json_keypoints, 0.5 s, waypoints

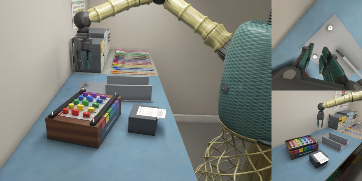R 846 -297 160, 1 1 -100, -89 -45 -1, 29. Base. Camera 708 902 511, -11 -92 -38, -99 10 4
{"arm": {"points": [844.9, -297.9, 280.3, 867.3, -286.3, 160.5, 824.0, -308.1, 160.1]}, "base": [0.0, 0.0, 0.000]}

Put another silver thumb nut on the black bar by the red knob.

{"arm": {"points": [848.9, -391.6, 214.7, 864.3, -372.1, 94.9, 835.6, -411.3, 94.6]}, "base": [-0.1, 0.0, 0.000]}
